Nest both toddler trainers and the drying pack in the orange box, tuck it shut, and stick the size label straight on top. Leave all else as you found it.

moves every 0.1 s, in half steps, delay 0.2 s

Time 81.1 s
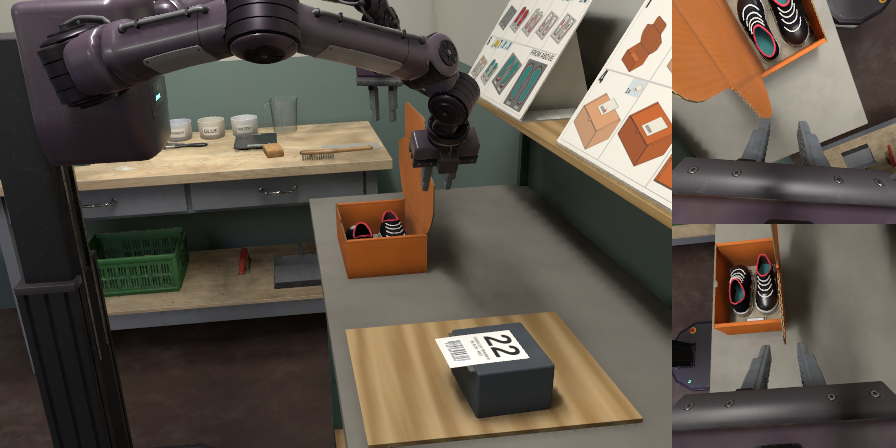C522 R543598531496584554600500509031e475515461 L527586619503600500409502542032e453503640

L526520492500446503500e537524449
L520520492499460501497e529518458
L511516494500476500497e520518469
L500508497500488500500
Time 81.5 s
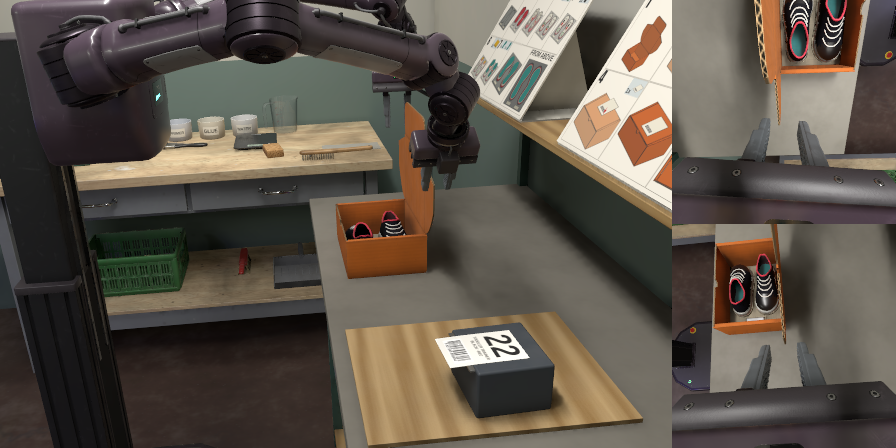C522 R543598531496584554600500509031e475515461 L535589617500600500400500500029e460506631

hold
R497496500
hold
hold
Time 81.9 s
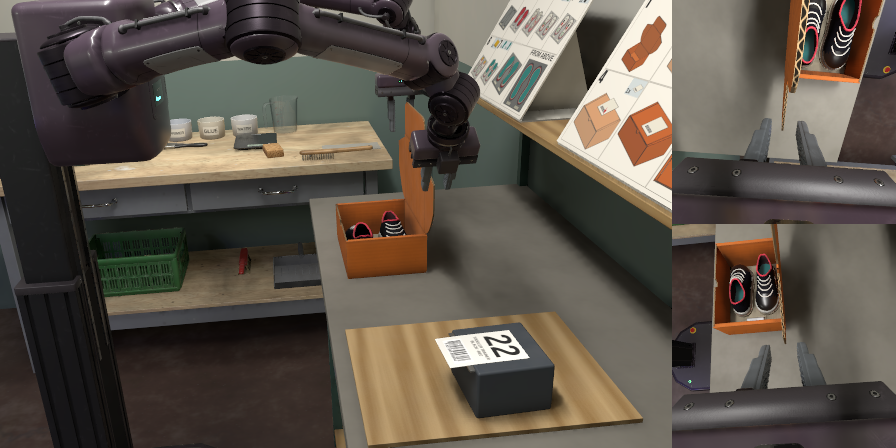C522 R543598531496584554600500509031e475515461 L536591617500600500400500491029e462508628

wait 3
R496498501 L494500500
R494498503
hold
hold
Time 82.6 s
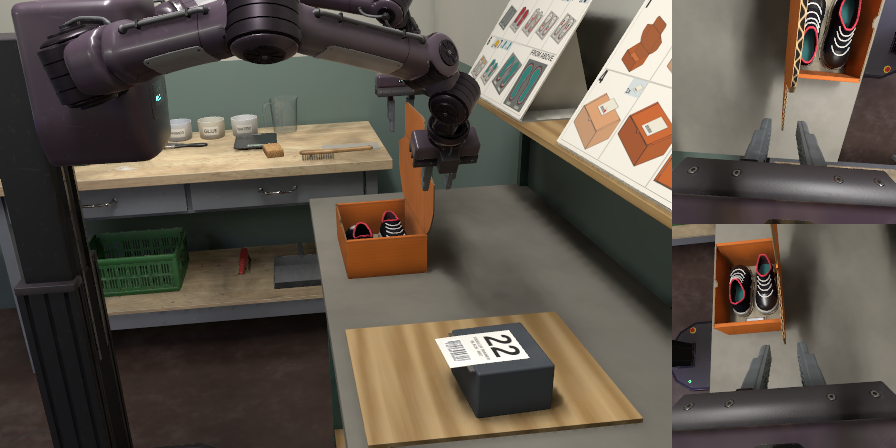C522 R543598531496584554600500509031e475515461 L536591617500600500400500492029e462508628

hold
R499512507 L497514500
R500526514499502501500 L497530503
R498532521 L497538503
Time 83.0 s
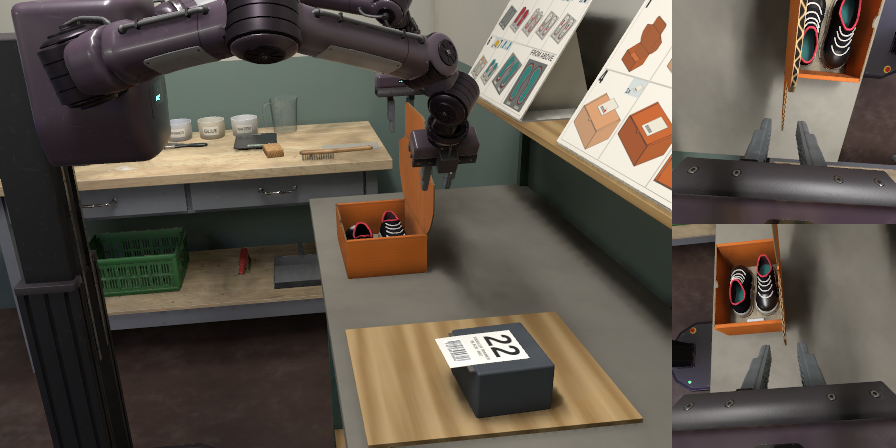C522 R543598531496584555600500509031e475515461 L536592617500600500400500492029e462508628

R497532523 L497538500
R496530521 L496536499
R496524516 L494530500501500499500
R496512507 L494516500
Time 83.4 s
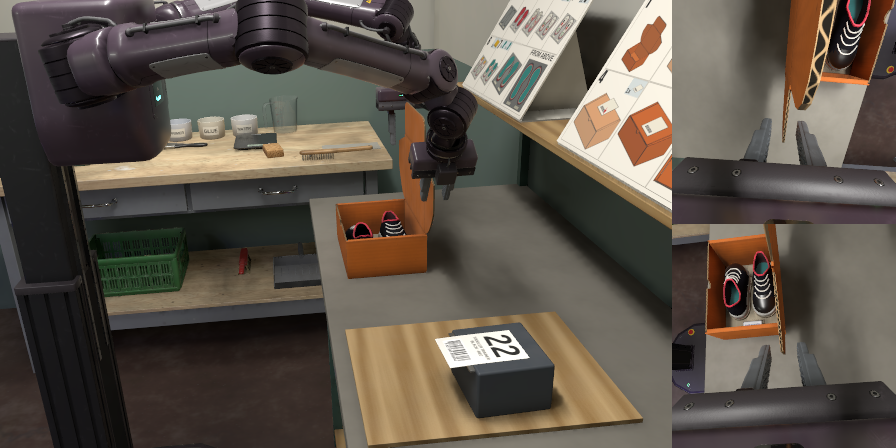C522 R543605536495584554600501508031e477519465 L536600617500600500400500492029e463512629

R496502501
hold
R496498499500500500470 L496498499500500500471
hold
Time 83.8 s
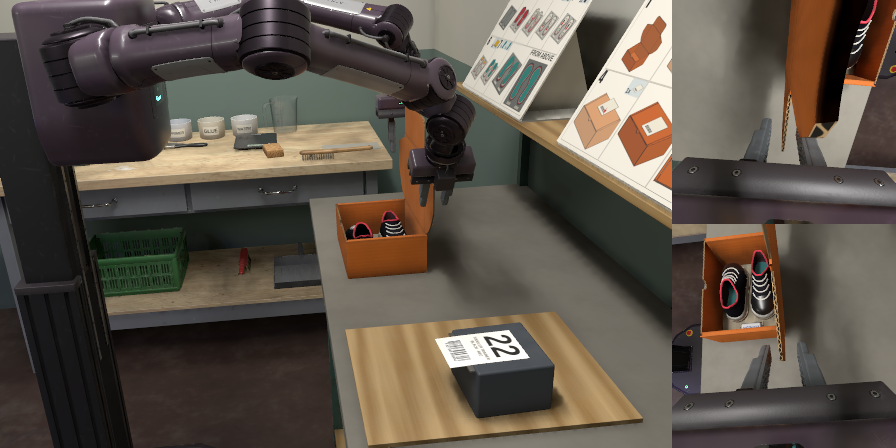C522 R543608538495584554600500508031e478521466 L536604617500600500400500492029e463514629

hold
hold
hold
hold
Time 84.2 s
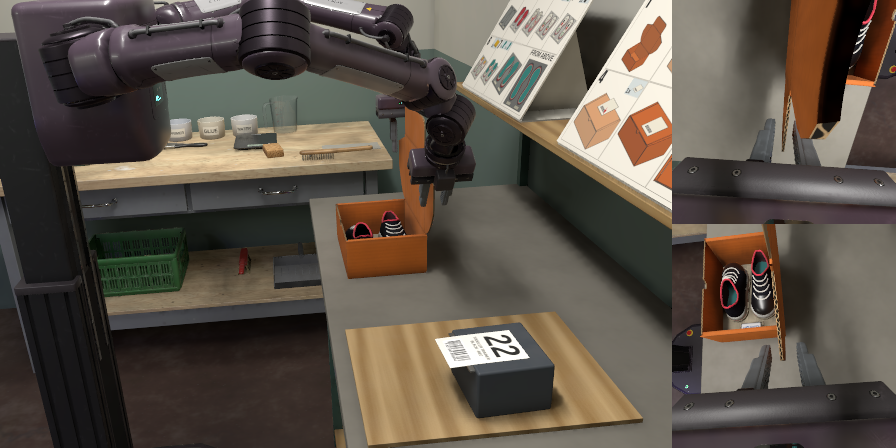C522 R543608538495584554600501508022e478521466 L536604617500600500400500492013e463514629

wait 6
R497498497
hold
hold
R493498499500510500500 L492498500500490500500
R487498499500520500500 L487498499500480500500
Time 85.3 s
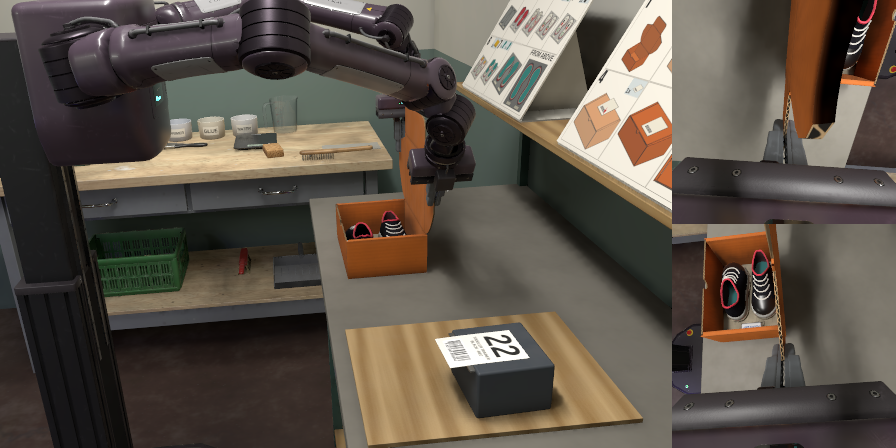C522 R543608538495584554600501508002e478521466 L536604617500600500400500492002e463514629

R480498497500528500500 L482498496500472500500
R477498500500534500500 L479498496500466500500
R476498501500536500500 L477498494500462500500
R477498503501536501500 L479498493500462500500
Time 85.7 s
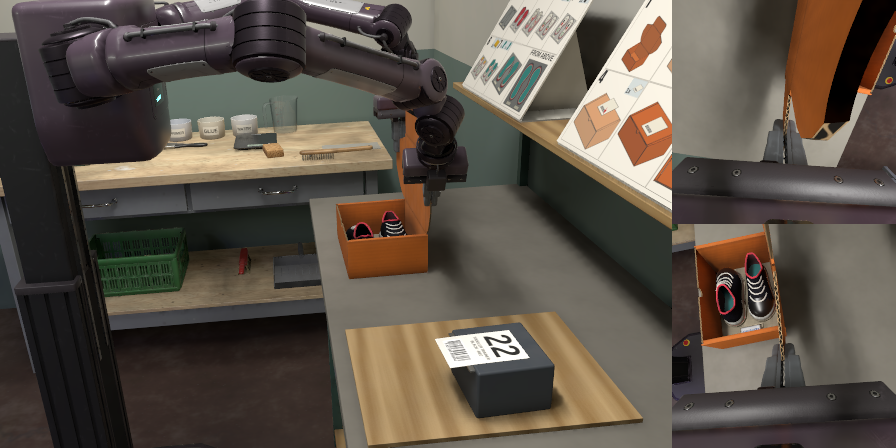C522 R541608538503584554600500495002e476522460 L534604617500600500402500478002e462515631

R477498506501538501500 L479498493500462500500
R479498507500538500500 L480498491499462501500e500500500
R480498508500538500500 L482498490499462501500e501494496
R479498510501538501500 L483498489500462500500e501494496
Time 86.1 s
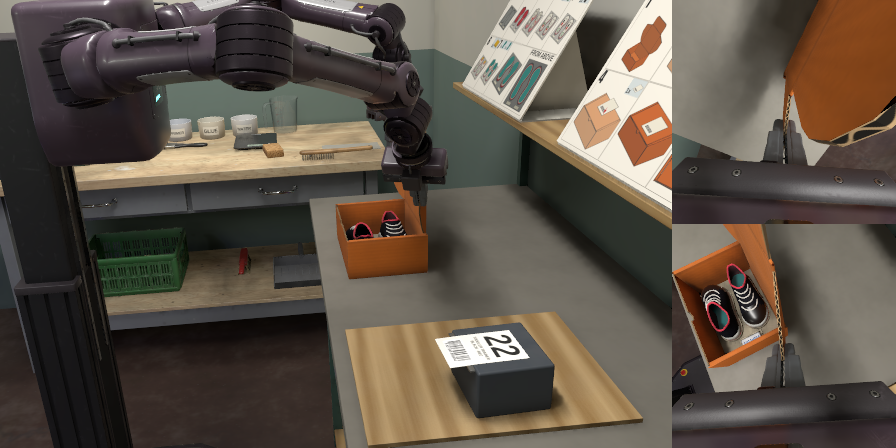C522 R536608538518584551594500466002e472523452 L530603616501600501413501451002e460516636

R480498511500536500500 L485498487500462500500
R482498513500536500500 L485498487500462500500
R483498514500536500500 L485498487500462500500e503498494
R483498514500538500500 L486498486500462500500e503492492
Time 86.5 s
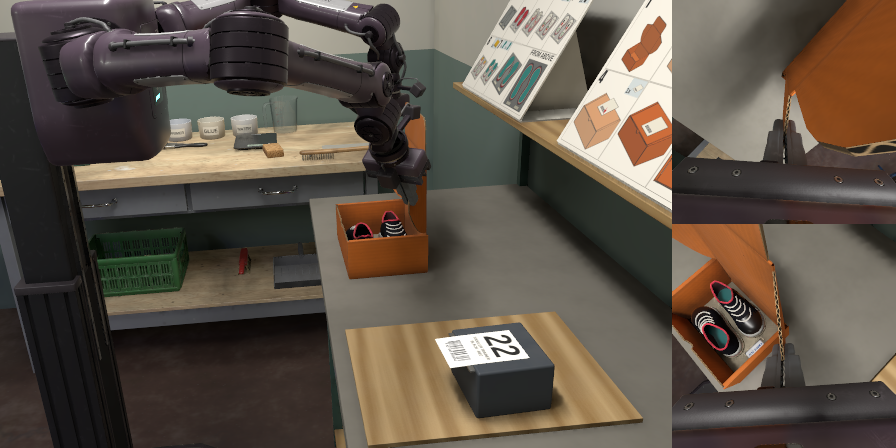C522 R533608540532584543580500440002e472524450 L527604613500600500430501428002e459514637

R484498515500538500500 L487498484500462500500e506500492
R484500515500536500500 L489498483500462500500e506508494
R486500517500536500500 L489498483500462500500e507498487
R487500518500538500500 L490498482500462500500e504496490
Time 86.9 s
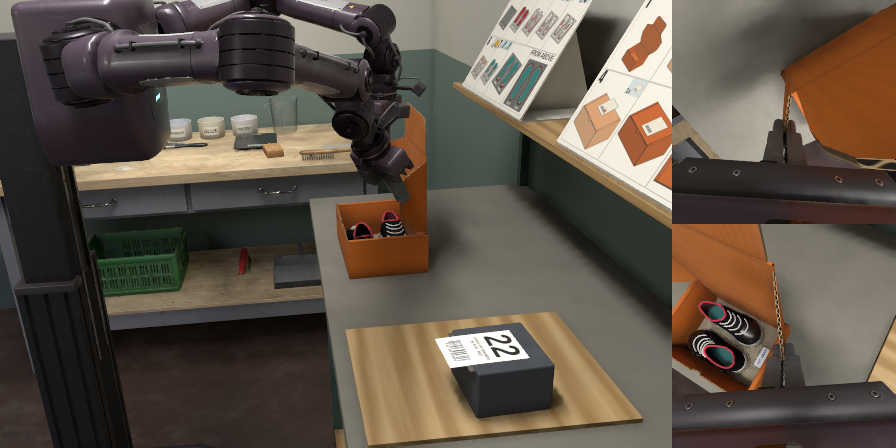C522 R529608544544584532560500420002e474525454 L525603610500600500454501411002e458513638

R486500517500536497500 L489498483500462497500e503502497
R484504515501534493500 L486502483500464492500e496506510
R482508515503532486500 L482506484499468484500
R477512514503530480500 L479508484499472479500
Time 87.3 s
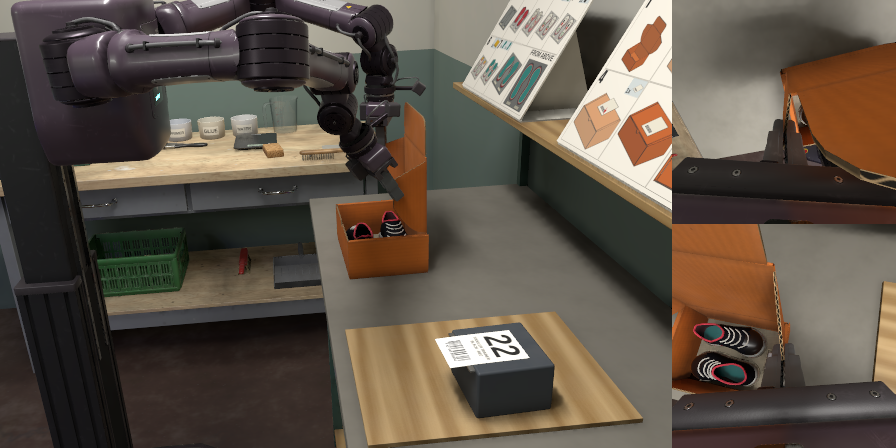C522 R527608548552584518535499406002e478526464 L523604606501600501482501402002e458513638

R476516510504524476500 L475514486497476475500
R476520507504518470500 L472518488499480470500
R476524501504512468500e503530545 L470522490499488467500
R476526498503508466500 L472524494500494466500
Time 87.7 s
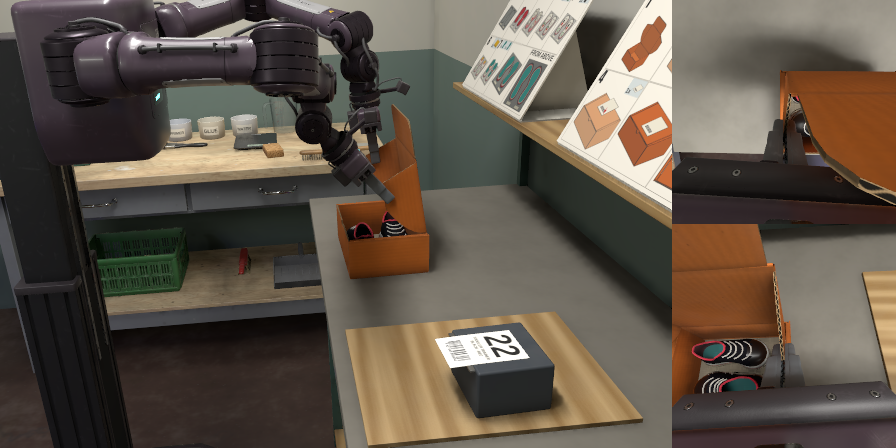C522 R523611551567574508513499401002e480531475 L519606603517599502504501400002e453515646

R479528496503504466500 L473526496500498466500
R482528496502502467500 L473528496500500466500
R484528496502502467500 L476528496502500467500
R487528496502502470500 L479528496502500470500
